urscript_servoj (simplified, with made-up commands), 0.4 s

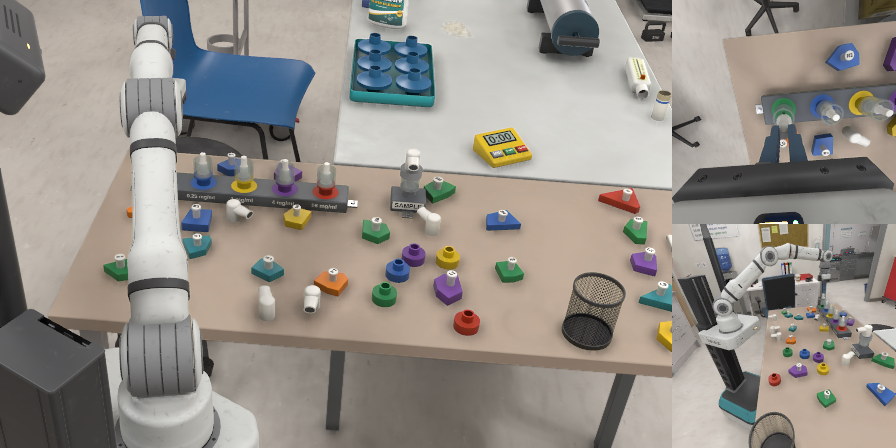R joints -42 49 52 0 78 13, 580 465 146, 1 0 -100, 48 -88 0, 11. Torso joints 555. Base. Camera -646 -695 1109, 70 41 -58, 54 -84 5
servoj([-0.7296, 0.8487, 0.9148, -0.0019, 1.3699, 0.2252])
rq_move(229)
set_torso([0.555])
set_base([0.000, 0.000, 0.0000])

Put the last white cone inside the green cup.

servoj([-0.7302, 0.8541, 0.9431, -0.0017, 1.3362, 0.2258])
rq_move(255)
set_base([0.000, 0.000, 0.0003])
